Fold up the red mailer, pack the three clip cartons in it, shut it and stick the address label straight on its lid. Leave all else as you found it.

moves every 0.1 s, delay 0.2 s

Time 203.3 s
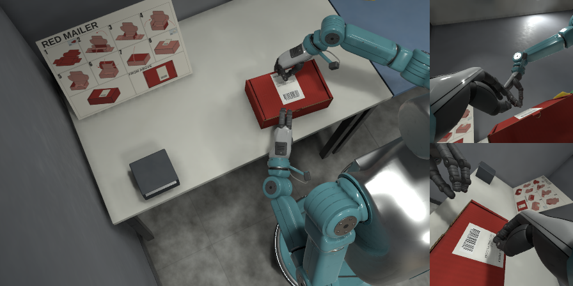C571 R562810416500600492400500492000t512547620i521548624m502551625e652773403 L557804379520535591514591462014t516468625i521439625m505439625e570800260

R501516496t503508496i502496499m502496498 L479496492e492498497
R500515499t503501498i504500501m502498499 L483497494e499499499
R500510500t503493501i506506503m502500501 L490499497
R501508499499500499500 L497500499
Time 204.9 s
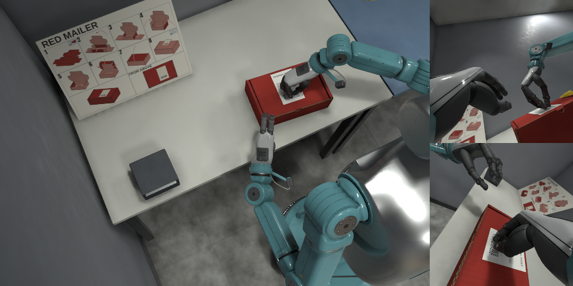C571 R566815405500600492400499492000t513539623i523552626m504550625e658780400 L545801375519535592514591462014t516468625i521439625m505439625e564798257

hold
Rt501503500
Rm500502502
Rt501503501i499499500
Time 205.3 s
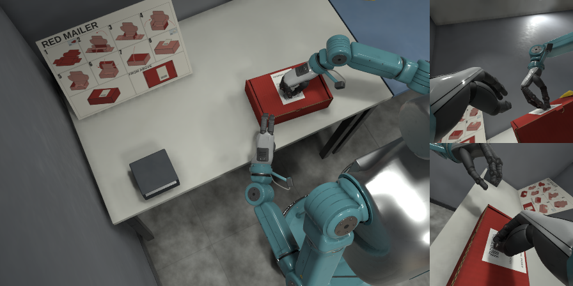C571 R565815405499600492400499492000t514539624i522551626m504549624e658781400 L545801374519535592514591462014t516468625i521439625m505439625e564798257

R502507500t501498501i500508501m500507502 L497500500t499502500i500497500m500497500
R502500500t502492500i500509499m500514501 L487499498t499508500i500492500m500492500
R502491500t502483499i501515500m500522501 L475497495t500513500i500487500m500487500
R500482500t501479499i500519498m501526499 L467496493t500517500i500483500m500484500e486500501
R502476500t500481500i499520499m500519500 L464496491t500516500i500484500m500484500e486500503
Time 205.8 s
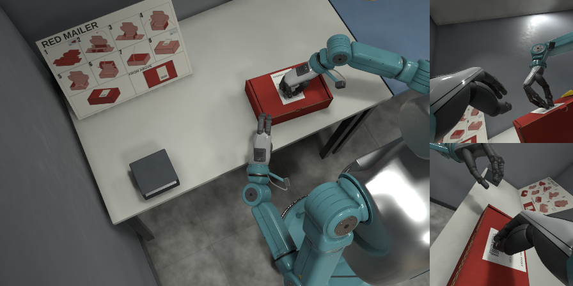C571 R566814405501600492400500492006t515536624i521556626m504558625e658780400 L541801374519535592514591462023t515472625i521434625m504434625e563798257

R514473504i499514499m500510500 L466496492e484499502
R528472509501500502500i500508500 L470496493
R542477513504499505500 L476497495
R550483513506498508500 L481498496e496502506
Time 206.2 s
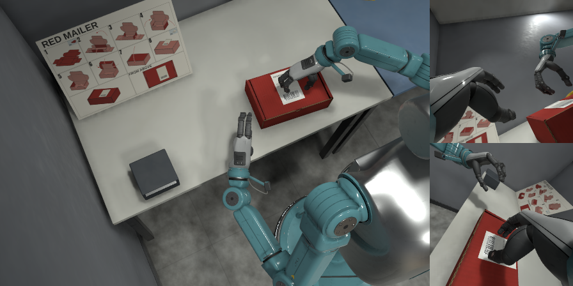C571 R570804406500600492400499492048t515516624i521578625m504580625e660778403 L527799371520535592514591462058t515489625i521416625m504416625e556798258

R554488513507497509500 L489499498e501503506
R555491513508497510500
R553493513508497510500 L500500500
R549493511507498510500
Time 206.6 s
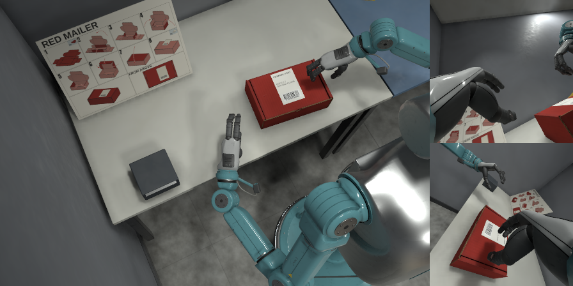C571 R590797411488599501401488489050t515514624i521579625m504580625e681778404 L520799369520535592514591462060t515490625i521416625m504415625e553798260

R542494510506498508500
R536495509506498507500
R529496507505498506500
R522497505503499504500
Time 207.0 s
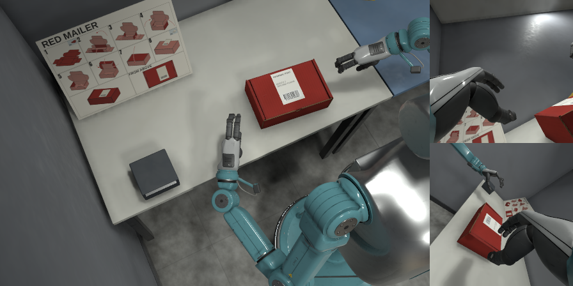C571 R610794416474596511404476484050t515514624i521579625m504580625e707775398 L520798369519535592514591462060t515490625i521416625m504415625e553798260

R512499503
hold
R500501501500500500500
hold
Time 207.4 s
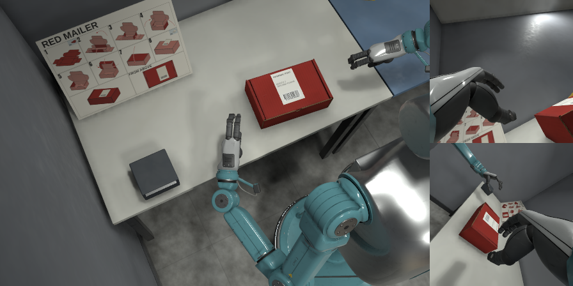C571 R617792418469594515406472482050t515514624i521579625m504580625e718771393 L520798369519535592514591462060t515490625i521416625m504415625e553798260

R500500500
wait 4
L500500499
hold
hold
hold
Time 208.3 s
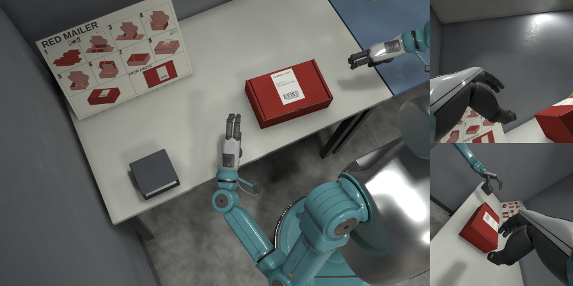C571 R617793418469594515406472482050t515514624i521579625m504580625e718771393 L520799369519535592514591462060t515490625i521416625m504415625e553798260

hold
hold
hold
hold
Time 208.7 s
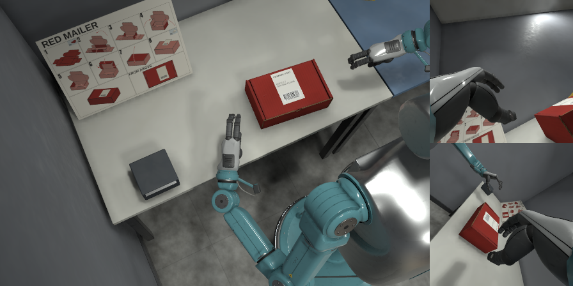C571 R617793418469594515406472482050t515514624i521579625m504580625e718771393 L520798369519535592514591462060t515490625i521416625m504415625e553798260

hold
hold
hold
hold
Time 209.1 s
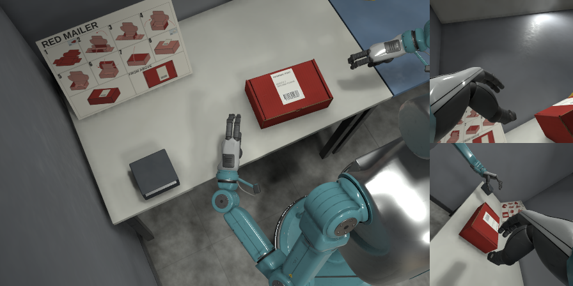C571 R617793418469594515406472482050t515514624i521579625m504580625e718771393 L520798369519535592514591462060t515490625i521416625m504415625e553798260

done
